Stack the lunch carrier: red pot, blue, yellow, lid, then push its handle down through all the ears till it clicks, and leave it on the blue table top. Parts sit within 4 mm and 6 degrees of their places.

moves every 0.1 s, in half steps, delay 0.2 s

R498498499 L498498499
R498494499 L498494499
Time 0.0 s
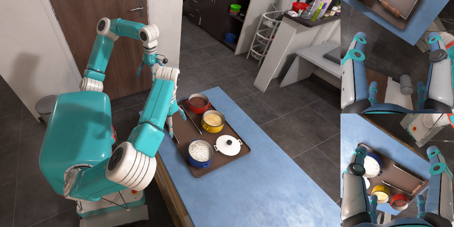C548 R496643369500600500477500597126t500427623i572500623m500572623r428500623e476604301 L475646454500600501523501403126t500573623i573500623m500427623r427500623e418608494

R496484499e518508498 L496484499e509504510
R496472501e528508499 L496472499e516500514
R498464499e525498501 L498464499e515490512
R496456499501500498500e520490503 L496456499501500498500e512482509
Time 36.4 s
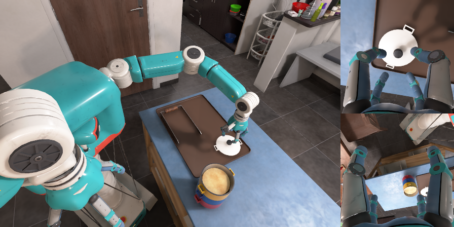C548 R463592279500600500558500581126t500427623i572500623m500572623r428500623e407572246 L576683383499600500400499506050t500536623i528500621m500473621r472500621e523612428

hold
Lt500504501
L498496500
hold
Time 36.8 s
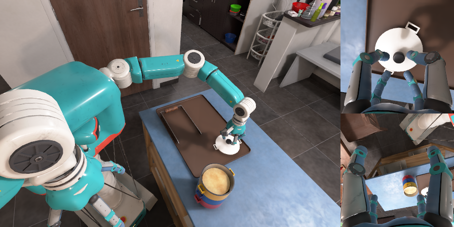C548 R463592279500600500558500581126t500427623i572500623m500572623r428500623e407572246 L576689383500600500400500505052t500533623i532500623m500468623r468500623e523614428

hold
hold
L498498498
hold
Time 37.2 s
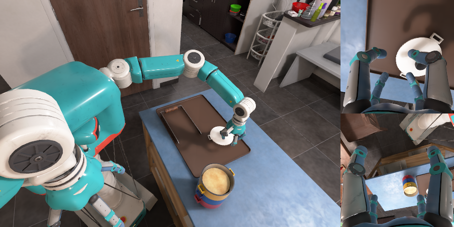C548 R463592279500600500558500581126t500427623i572500623m500572623r428500623e407572246 L576689383500600500400500505056t500535623i534500623m500466623r465500623e523614428

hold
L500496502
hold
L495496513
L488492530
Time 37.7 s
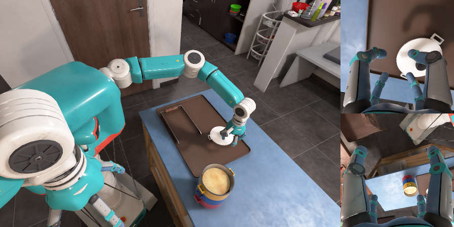C548 R463592279500600500558500581126t500427623i572500623m500572623r428500623e407572246 L576689383500600500400500505056t500535623i534500623m500466623r465500623e524614427

L482492545500494500500
L479494553500488500500
L479496551500488500500
L483498543500490500500
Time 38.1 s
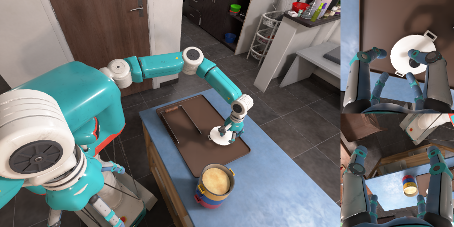C548 R463592279500600500558500581126t500427623i572500623m500572623r428500623e408572246 L574688390500600500400500502056t500535623i534500623m500466623r465500623e521612436

L488500530500494502500
L495500515
L499498504
hold
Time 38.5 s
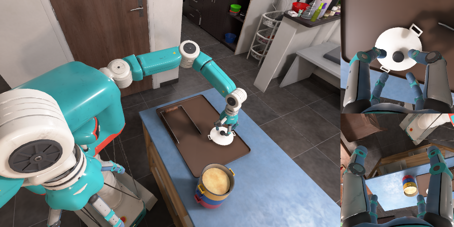C548 R463592279500600500558500581126t500427623i572500623m500572623r428500623e408572246 L571689398500600500400500496056t500535623i534500623m500466623r465500623e519610441

hold
L498516500t500492500i492500500m500508500r508500500
L498534500t500488500i488500500m500512500r512500500
L498540500t500488500i488500500m500512500r512500500
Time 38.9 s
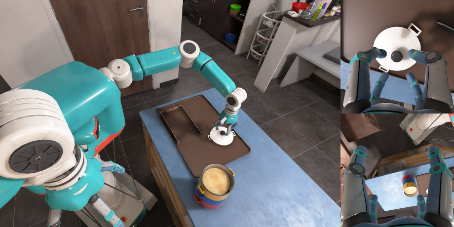C548 R463592279500600500558500581126t500427623i572500623m500572623r428500623e407572246 L571689398500600500400500496056t500535623i534500623m500466623r465500623e519611441

L500532500t500488500i488500500m500512500r512500500
L500518502t500488500i488500500m500512500r512500500
Lt500488500i488500500m500512500r512500500
Lt500498499i498500499m500503499r503500499
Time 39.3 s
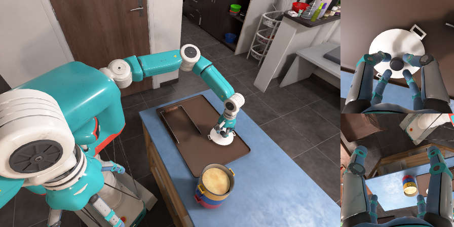C548 R463592279500600500558500581126t500427623i572500623m500572623r428500623e407572246 L571697398499600500400499496028t500520623i521500623m500479623r479500623e520615440

Lt500493494i489500493m500512492r511500493
Lt500486490i479500486m500522485r520500486
Lt500483489i476500484m500525484r523500485
Li477500486m500523486
